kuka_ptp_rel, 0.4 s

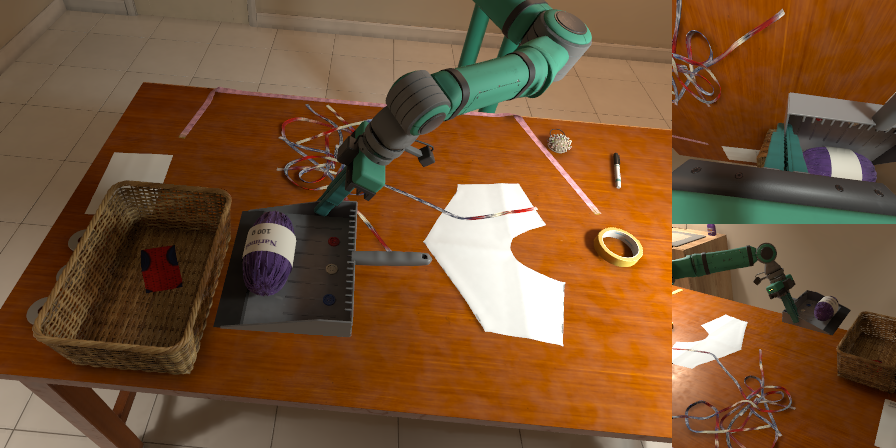R joints -88 77 85 95 -96 -75 40, 592 330 176, 33 -34 -88, 70 71 -1, 2. Camera 973 759 799, -45 -47 -76, -76 65 5

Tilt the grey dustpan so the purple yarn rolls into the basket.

PTP_REL {A1 6.75, A2 0.07, A3 -0.35, A4 0.29, A5 2.08, A6 2.99, A7 -6.64}
GRIP(0.2)
